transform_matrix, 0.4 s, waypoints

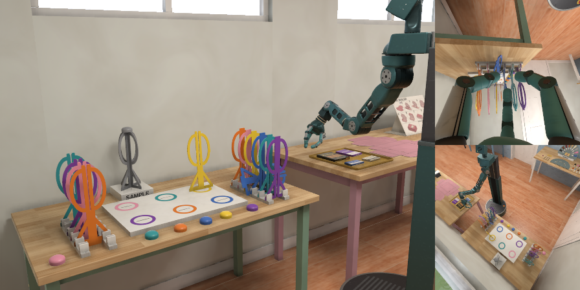R 563 -92 915, -3 72 -70, -82 38 43, 32, tips 0 -25 152, 21 12 152, -21 12 153. Base. Camera -602 1796 1416, 69 -69 -22, -71 -70 -2
matrix: -0.570 -0.821 -0.028 0.563 -0.584 0.381 0.717 -0.092 -0.578 0.425 -0.697 0.915; gripper: 0.032; thumb: 0.000 -0.025 0.152; index: 0.021 0.012 0.152; middle: -0.021 0.012 0.153
base: 0.000 0.000 0.000

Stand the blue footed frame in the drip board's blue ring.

matrix: -0.429 -0.899 -0.085 0.605 -0.532 0.175 0.828 0.039 -0.730 0.401 -0.554 0.886
